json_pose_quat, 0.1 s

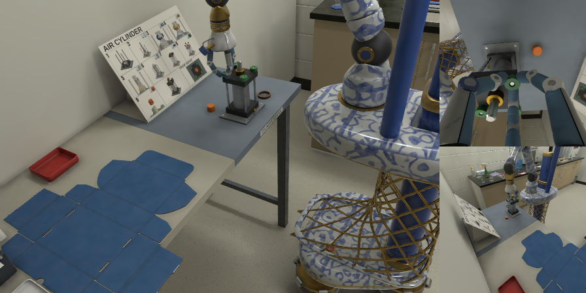R 467 173 984, -1 0 -100, 84 -55 0, 17, tips 0 -17 145, 15 7 146, -14 9 146. Base. Camera -215 1106 1580, 49 -62 -61, -82 -56 -10
{"arm": {"position": [0.467, 0.173, 0.984], "rotation": [0.000, -0.880, -0.475, 0.004], "gripper": 0.017, "thumb": [0.000, -0.017, 0.145], "index": [0.015, 0.007, 0.146], "middle": [-0.014, 0.009, 0.146]}, "base": [0.000, 0.000, 0.000]}

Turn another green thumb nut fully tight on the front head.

{"arm": {"position": [0.467, 0.173, 0.985], "rotation": [0.000, -0.913, -0.407, 0.004], "gripper": 0.015, "thumb": [0.000, 0.006, 0.131], "index": [-0.018, -0.006, 0.121], "middle": [0.016, -0.013, 0.121]}}
